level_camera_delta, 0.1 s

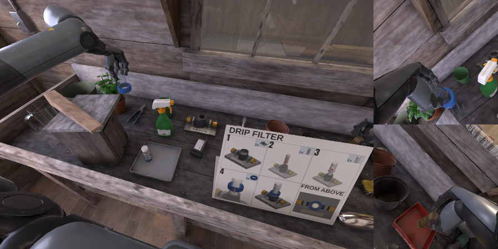R 702 484 376, 1 100 1, 2 -1 100, 19, tips 17 28 123, 25 63 124, 6 64 125, -14 58 121. L -267 305 559, 0 100 1, -34 1 -94, 31, tips 16 -22 124, 26 -69 125, 6 -70 125, -14 -63 121. Base. Head 16 47. Camera 629, 0 73 68, 100 0 0

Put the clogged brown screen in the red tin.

R500514500500500500485t501510498i500495498m500495498r500500500 L500500500500500500485t501490498i500504499m500505499r500500500 B500500500
